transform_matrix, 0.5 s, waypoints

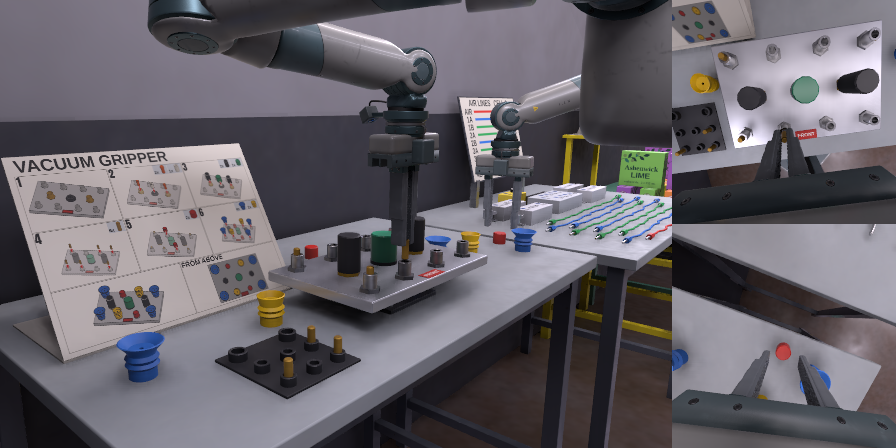R 490 -473 54, 0 0 -100, -98 -21 0, 52. L 394 79 130, 0 0 -100, 1 -100 0, 10. Base. Camera -118 797 340, 66 -72 -21, -74 -68 0
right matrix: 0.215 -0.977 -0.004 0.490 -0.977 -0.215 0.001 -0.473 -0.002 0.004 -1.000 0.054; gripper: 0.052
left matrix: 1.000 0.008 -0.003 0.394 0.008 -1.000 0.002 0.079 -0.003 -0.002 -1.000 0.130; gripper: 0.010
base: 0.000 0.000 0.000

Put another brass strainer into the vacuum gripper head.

right matrix: 0.215 -0.977 -0.004 0.490 -0.977 -0.215 0.001 -0.472 -0.002 0.004 -1.000 0.054
left matrix: 1.000 0.008 -0.002 0.394 0.008 -1.000 0.001 0.079 -0.002 -0.001 -1.000 0.121; gripper: 0.000
